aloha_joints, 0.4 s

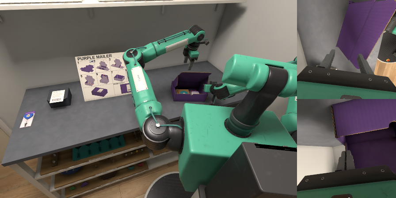R joints 117 26 -129 125 -152 68 119, 615 -82 117, 87 10 -48, -11 99 0, 2. L joints 104 24 -81 87 94 -102 -10, 632 79 259, 15 1 -99, -95 -27 -15, 64. Torso joints 509. Base. Camera -269 270 747, 74 4 -67, 9 -99 4
[1.818, 0.415, -1.406, 1.515, 1.638, -1.784, -0.181, 0.59, 2.049, 0.446, -2.248, 2.183, -2.653, 1.195, 2.073, 0.02, 0.509, 0.000, 0.000, 0.000]

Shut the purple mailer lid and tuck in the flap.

[1.810, 0.251, -1.437, 1.368, 1.716, -1.788, -0.318, 0.40, 2.052, 0.443, -2.248, 2.179, -2.636, 1.188, 2.064, 0.00, 0.508, 0.000, 0.000, 0.000]
